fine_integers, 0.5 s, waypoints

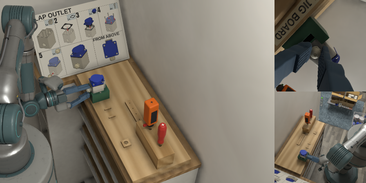R 460 225 87, 99 -16 -1, 9 49 86, 17. Base. Camera -154 -936 1503, 41 54 -74, 82 -57 4
46024,22496,8711,9225,13388,6854,1745,0,0,0

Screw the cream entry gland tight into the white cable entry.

46250,22422,8653,9222,13387,6853,1437,1,-1,-1
